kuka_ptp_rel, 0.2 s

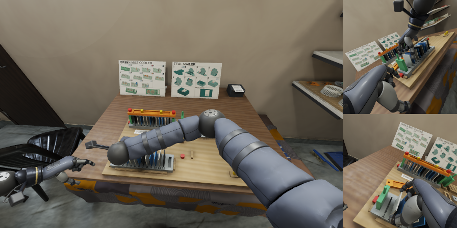R joints 78 -2 -102 93 35 -81 125, 497 155 901, 9 30 -95, 97 -25 1, 46, tips 15 5 124, 15 88 126, 6 44 70, -10 40 62, -21 39 56. L joints 3 78 -29 101 138 -38 -66, 436 315 882, 2 -43 -90, -69 65 -32, 47, tips 15 -4 124, 15 -88 126, 6 -43 74, -10 -40 66, -22 -39 59. Torso joints 717. Base. Head -10 41. Camera 133 -15 1436, 74 -13 -66, -18 -98 0

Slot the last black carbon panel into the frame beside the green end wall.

R: PTP_REL {A1 0.80, A2 0.34, A3 0.99, A4 0.95, A5 0.83, A6 -0.91, A7 -0.49}
R: GRIP(46.2)
R: SET_middle({middle_x 0.0, middle_y -0.1, middle_z 1.1})
R: SET_ring({ring_x 0.1, ring_y -0.7, ring_z 1.4})
R: SET_little({little_x -0.5, little_y 0.0, little_z 1.4})
L: GRIP(46.7)
